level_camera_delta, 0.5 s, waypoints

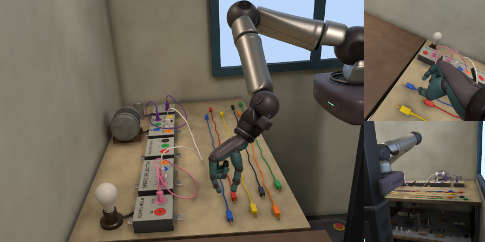R 76 509 718, -1 94 -34, -100 -3 -5, 11, tips 15 29 125, 15 65 125, 6 43 74, -10 41 66, -22 39 60. Base. Camera 580, -3 40 92, 100 8 0

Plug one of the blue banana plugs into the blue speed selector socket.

R507519497484502497499t500500500i500500500m500500500r500500500l501500499 B500500500
